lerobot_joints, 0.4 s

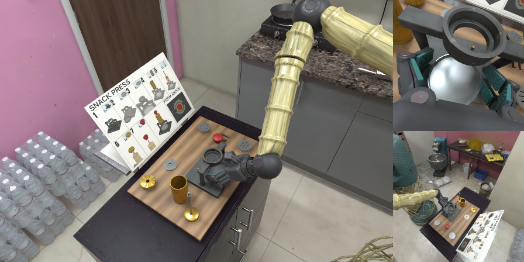R joints 105 40 43 125 31 76 127, 710 -228 72, 68 -28 -68, -38 -93 0, 99. Torso joints 754. Camera 612 356 901, 20 -66 -72, -97 -23 -5
{"j1.pos": 105.0, "j2.pos": 40.1, "j3.pos": 43.2, "j4.pos": 124.6, "j5.pos": 30.7, "j6.pos": 76.0, "j7.pos": 127.2, "grip.pos": 88, "t1.pos": 754.3}

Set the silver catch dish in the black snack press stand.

{"j1.pos": 105.0, "j2.pos": 40.3, "j3.pos": 43.1, "j4.pos": 124.6, "j5.pos": 30.6, "j6.pos": 75.9, "j7.pos": 127.2, "grip.pos": 100, "t1.pos": 754.3}
